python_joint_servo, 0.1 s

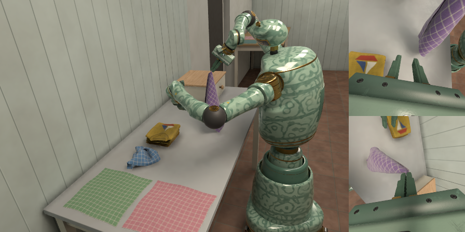R joints 154 1 -95 106 134 -98 45, 403 65 1153, 60 0 -80, 80 -3 60, 2. L joints 86 64 -69 103 143 -86 -31, 495 218 975, 0 -66 -75, -100 2 -2, 28. Torso joints 249. Base. Camera -48 1391 1558, 43 -79 -43, -90 -44 -9
right.servo_j([2.686, 0.020, -1.658, 1.854, 2.330, -1.711, 0.786])
right.gripper.move(0.002)
left.servo_j([1.508, 1.109, -1.212, 1.806, 2.493, -1.506, -0.539])
left.gripper.move(0.028)
torso.move(0.249)
base.move(0.000, 0.000, 0.000)

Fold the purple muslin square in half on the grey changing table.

right.servo_j([2.657, 0.049, -1.660, 1.890, 2.320, -1.683, 0.793])
right.gripper.move(0.004)
left.servo_j([1.576, 1.126, -1.249, 1.859, 2.444, -1.609, -0.416])
